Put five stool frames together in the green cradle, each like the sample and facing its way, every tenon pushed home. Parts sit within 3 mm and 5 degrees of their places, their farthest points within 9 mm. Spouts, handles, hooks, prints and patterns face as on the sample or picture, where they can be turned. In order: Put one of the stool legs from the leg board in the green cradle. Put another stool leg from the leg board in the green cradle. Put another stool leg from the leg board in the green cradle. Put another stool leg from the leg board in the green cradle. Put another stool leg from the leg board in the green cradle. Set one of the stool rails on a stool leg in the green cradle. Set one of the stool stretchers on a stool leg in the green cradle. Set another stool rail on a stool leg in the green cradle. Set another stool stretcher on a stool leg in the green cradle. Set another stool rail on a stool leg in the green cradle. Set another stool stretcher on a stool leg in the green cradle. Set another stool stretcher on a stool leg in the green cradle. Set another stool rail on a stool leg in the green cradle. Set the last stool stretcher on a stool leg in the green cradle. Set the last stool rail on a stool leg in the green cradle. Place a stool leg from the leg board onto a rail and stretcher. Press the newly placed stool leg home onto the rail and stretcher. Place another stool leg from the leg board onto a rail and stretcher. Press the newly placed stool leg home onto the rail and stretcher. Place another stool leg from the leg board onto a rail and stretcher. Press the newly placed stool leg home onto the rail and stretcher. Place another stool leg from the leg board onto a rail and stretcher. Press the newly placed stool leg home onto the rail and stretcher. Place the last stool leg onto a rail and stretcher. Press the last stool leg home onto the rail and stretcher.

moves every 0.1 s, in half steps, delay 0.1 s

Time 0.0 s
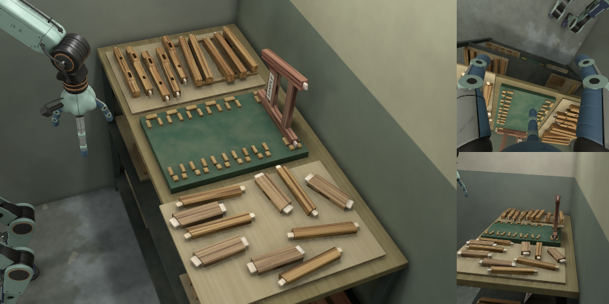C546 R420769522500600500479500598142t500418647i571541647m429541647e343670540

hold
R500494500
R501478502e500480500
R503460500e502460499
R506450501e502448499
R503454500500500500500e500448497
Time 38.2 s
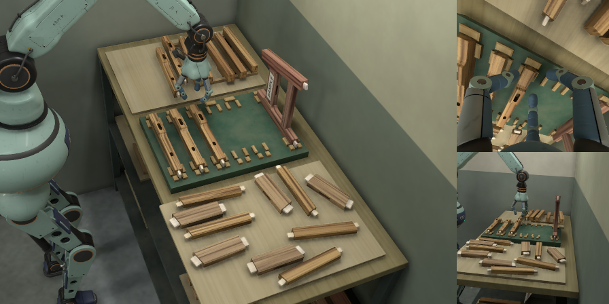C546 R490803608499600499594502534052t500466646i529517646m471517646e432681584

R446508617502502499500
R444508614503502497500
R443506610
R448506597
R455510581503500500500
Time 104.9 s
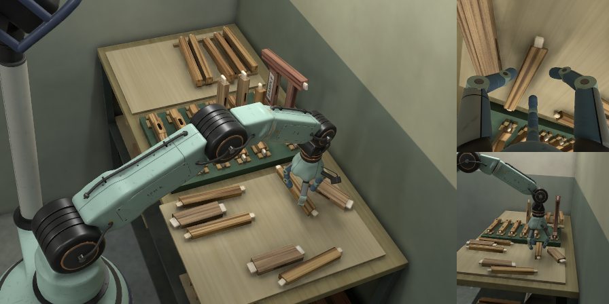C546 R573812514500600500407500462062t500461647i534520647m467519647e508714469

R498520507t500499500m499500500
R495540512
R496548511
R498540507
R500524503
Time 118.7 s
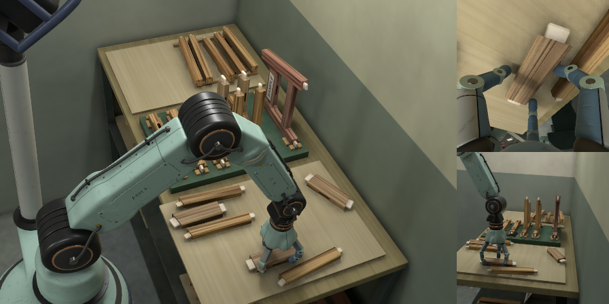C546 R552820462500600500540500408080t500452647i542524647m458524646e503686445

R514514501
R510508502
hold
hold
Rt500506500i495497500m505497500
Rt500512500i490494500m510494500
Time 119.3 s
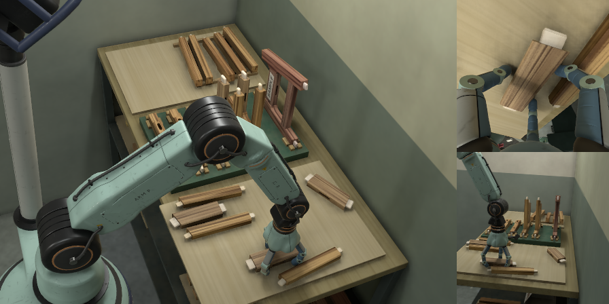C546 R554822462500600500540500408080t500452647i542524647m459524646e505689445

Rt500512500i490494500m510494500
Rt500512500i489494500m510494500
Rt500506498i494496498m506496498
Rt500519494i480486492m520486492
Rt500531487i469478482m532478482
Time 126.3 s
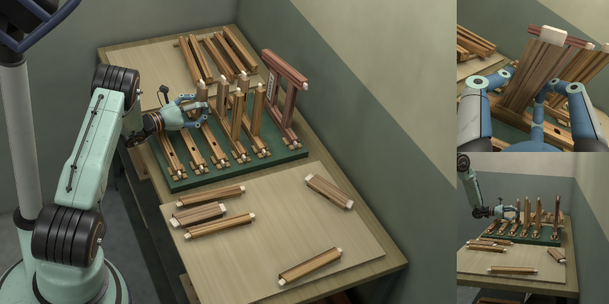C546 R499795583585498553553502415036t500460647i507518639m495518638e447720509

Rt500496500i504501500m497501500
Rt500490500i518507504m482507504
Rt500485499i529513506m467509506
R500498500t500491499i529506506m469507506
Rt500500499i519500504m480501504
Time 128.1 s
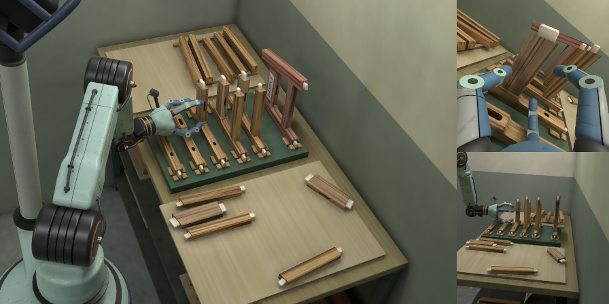C546 R492796575583505556556490418076t500454647i539523647m460523646e444713508

R554502411421482498500t500505500i496497500m504497500
R558504407418478498500t500504500i497498500m504498500
R562504405418472498500t500506500i493496499m507496499
R563504404419468497500t500517495i478488492m521488492
R569504399422462497500t500504499i495497499m505497499
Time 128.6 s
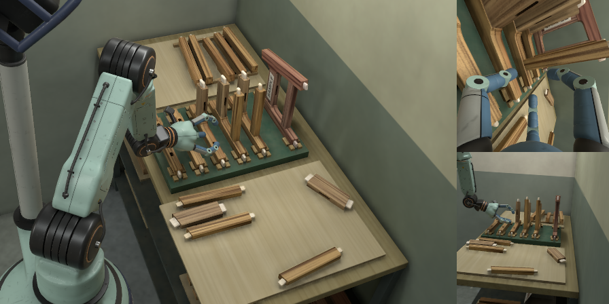C546 R507798550572544554568439459051t500465646i528516646m472516645e458689492

R572504396423458498500t500495501i508505502m492504502
R573504393426454499500
R570506393432450499500t500495502m491505503
R571508392435444500500m497502501
R573508390439440501500
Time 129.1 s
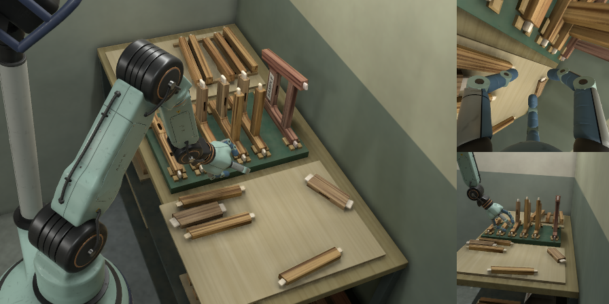C546 R526800521554574541566433535057t500463646i531518646m468518646e473674468

R573508393443438503500
R571508392446436503500
R570510393451432507500
R570512393454428510500
R568516391459424513500
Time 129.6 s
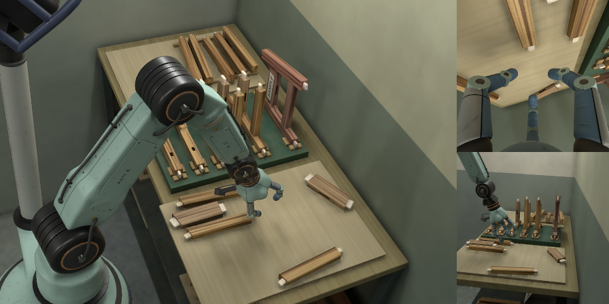C546 R545802492531592524526468591058t500463647i532519646m468518647e484671452

R567516395462424513500
R566516398464422517500
R562516405468426518500
R555520413477442516500
R545524429485462513500
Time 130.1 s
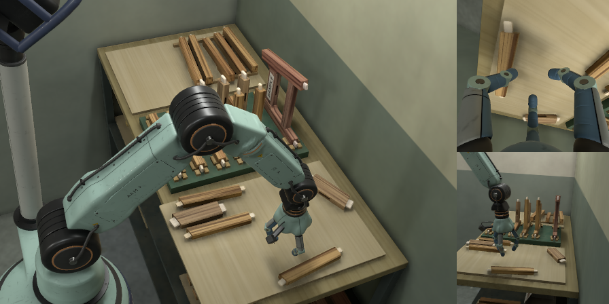C546 R562807464505600506461497592058t500463647i532519646m468518647e499680442

R529528453491480508500
R513526479494492502500
R505516493
hold
hold
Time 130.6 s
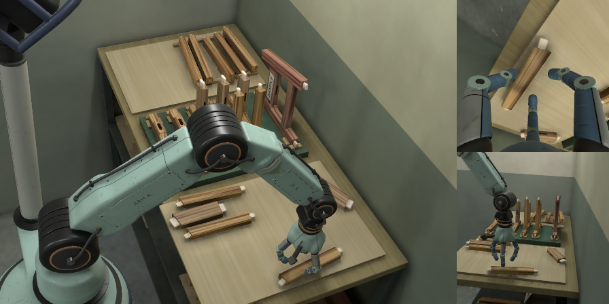C546 R567812455500600500449500586058t500463647i532519646m468518647e507688439

hold
hold
R507520505
R512540508
R511548507
R508542504502500499500
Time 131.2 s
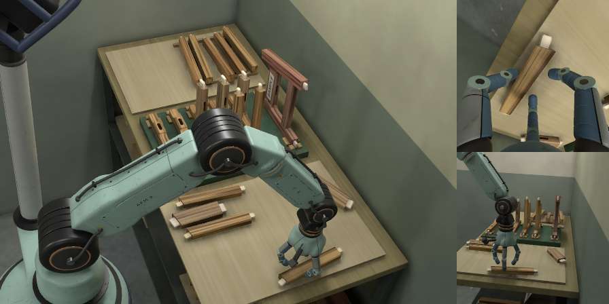C546 R569818456500600500449500586058t500463647i532519646m468518647e509692440

R501526502
R500508500
hold
Rt500506500i496497500m505497500
Rt500512500i490494500m510494500
Rt500512500m510494500
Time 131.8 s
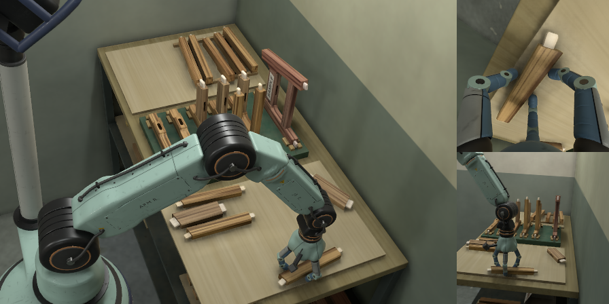C546 R569822456500600501449500586056t500464647i531518646m469518647e511696441

Rt500500499i490494500m510495500
Rt500507497i495495497m506495497
Rt500520491i482487489m519487488
Rt500532484i473482480m528481479
Rt500534482i473480480m527480479
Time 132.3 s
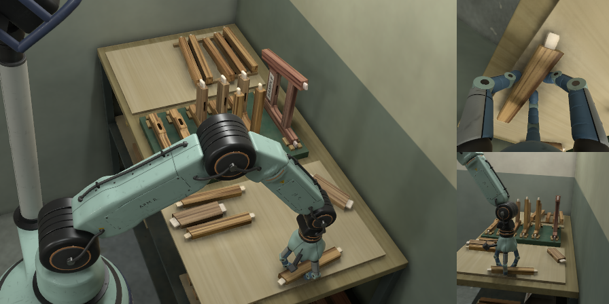C546 R569822456500600501449500586034t500470646i519513645m482513645e511696441

Ri478481483m522481482
Rt500534483i484482487m516482486
hold
Ri484482486
hold
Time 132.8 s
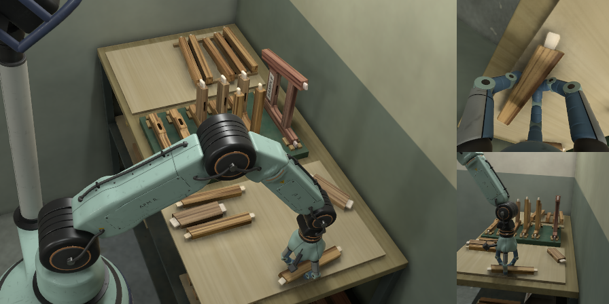C546 R569822456500600501449500586021t500472646i506512639m494512639e511696441

R500496500
R500478500
R495456504502504499500
R478436523506522492500
R459428544512542483500
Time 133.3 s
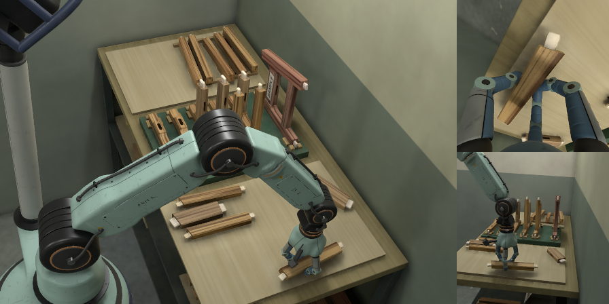C546 R569816457501600502452499588021t500472646i506512639m494513640e509692441

R448432559521562478500
R444442567529574476500
R444450570533578478500
R445454574539578481500
R444458580546576483500
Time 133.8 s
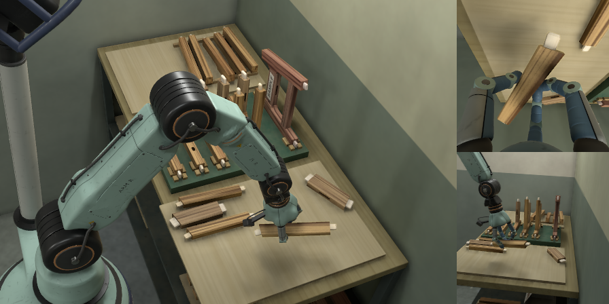C546 R555800475528595516510481598021t500472646i506512639m494513639e490673443

R445460582550574485500
R450464578549564490500
R453466578550554492500
R452468584556552495500
R449468589563554497500
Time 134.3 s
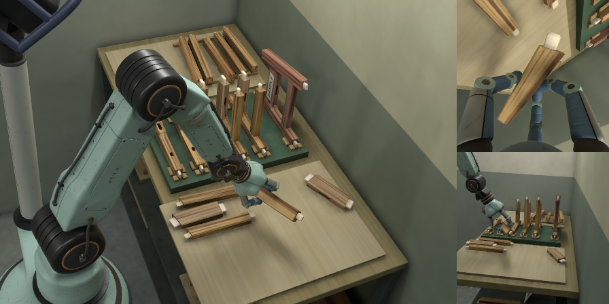C546 R542789496552579532556440557021t500472646i506512639m494513639e476665447

R444468593570554499500
R446470594577550502500
R448472595579544505500
R450472593580540506500
R451474595583536509500
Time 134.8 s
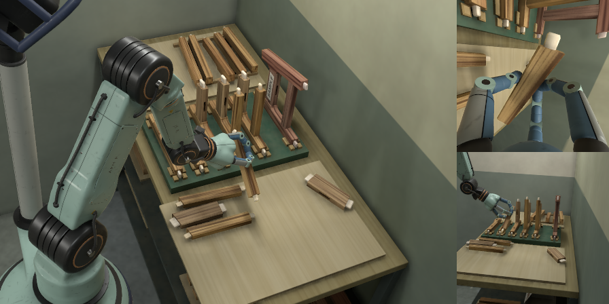C546 R528780521569553548568430480021t500472646i506512639m494513639e468666459

R453480594584530508500
R453482591586526510500
R454484592587522508500
R458490587580516506500
R461498582566508505500
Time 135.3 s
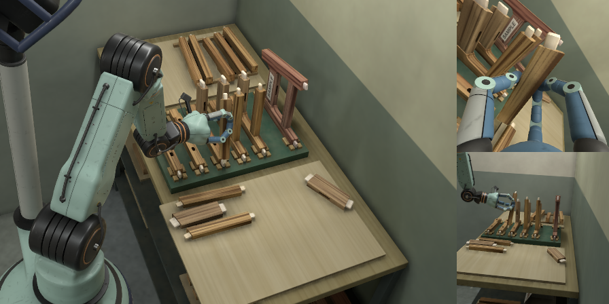C546 R515774547580518557560477423021t500472646i506512639m494513639e462678480

R470508564547502503500
R484518537524500501500
R495518512508498501500
R498510504
R500502500
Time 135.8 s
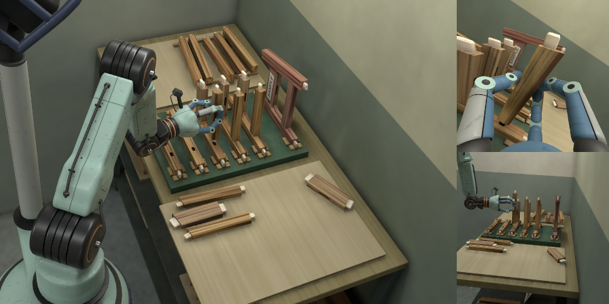C546 R509777558581503559559502419021t500472646i506512639m494513639e458692494

hold
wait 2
R500506500500502500500
R500512500
R498514501499502498500
R500512500
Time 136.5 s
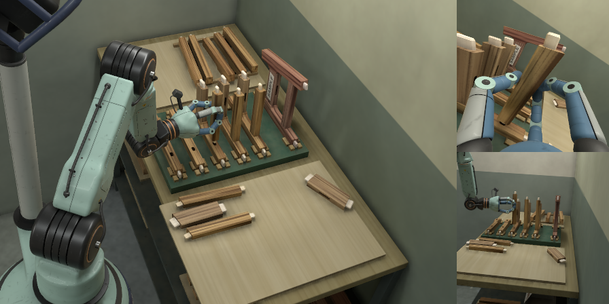C546 R509778558581503558558502419021t500472646i506512639m494513639e458693495

R500512500
R500512500
hold
R500502503
hold
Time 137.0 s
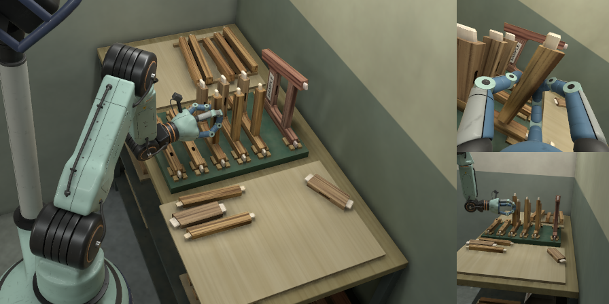C546 R509781558582502558558501418021t500472646i506512639m494513640e458696496

hold
hold
R500508500
R500514500498500501500
R500518500
R502520499
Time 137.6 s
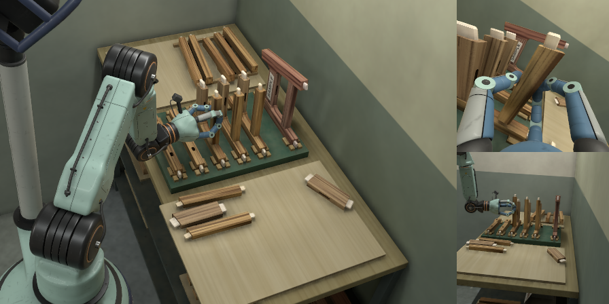C546 R509782559582503558558501418021t500472646i506512639m495513639e458697497

R502522499
R500520500
hold
hold
hold
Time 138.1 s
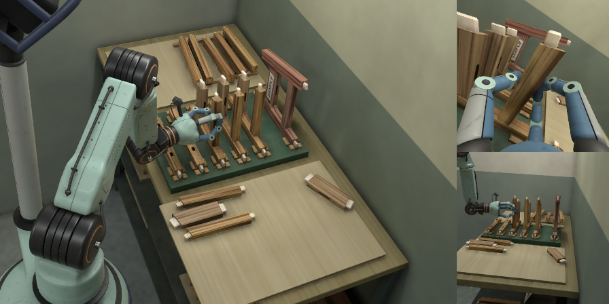C546 R510785559582502558558502418021t500472646i507512640m496513639e459700498

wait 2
R500506500t500530485i484487488m514486488
R499500498t500515494i498495499m500495499
Rt500498500i516506506m482506506
R500500500t500491501i523509507m475510507
Rt500490500i526509506m473510506
Rt500492500i519502502m480502503
